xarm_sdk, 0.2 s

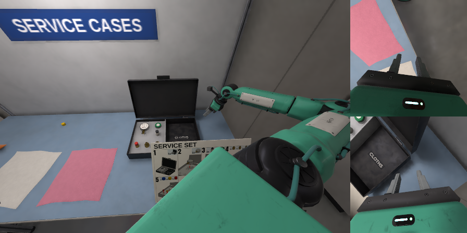R 431 -596 151, 40 16 -90, 37 -93 -1, 44. L 545 357 211, 1 0 -100, -30 95 0, 40. Base. Head -40 43. Camera 117 -54 667, 56 -47 -68, -64 -76 0
right.set_servo_cartesian([431.0, -595.6, 151.1, -179.6, -25.7, 21.4])
right.set_gripper_position(338)
left.set_servo_cartesian([545.1, 357.0, 210.6, -179.8, 0.3, -162.6])
left.set_gripper_position(308)
base.move(0.0, 0.0, 0.0)
head.move(-40.1, 43.1)

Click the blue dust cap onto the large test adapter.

right.set_servo_cartesian([437.4, -608.9, 141.8, -177.6, -30.8, 24.1])
left.set_servo_cartesian([545.2, 357.2, 210.6, -179.7, 0.2, -162.6])
base.move(0.0, -0.1, 0.0)
